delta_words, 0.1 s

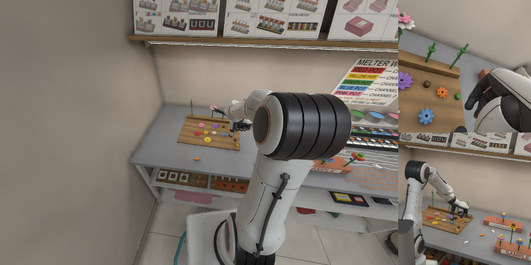R 235 620 620, 0 100 0, 63 0 77, 21, tips 24 37 155, 24 96 157, 9 62 105, -14 58 93, -30 56 85. Base. Camera 689, 0 71 71, 100 0 0

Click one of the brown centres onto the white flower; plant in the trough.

R right 16 down 15 near 25 cw 1 close 1t500500500i500500500m500500500r500500500l500500500 B500500500
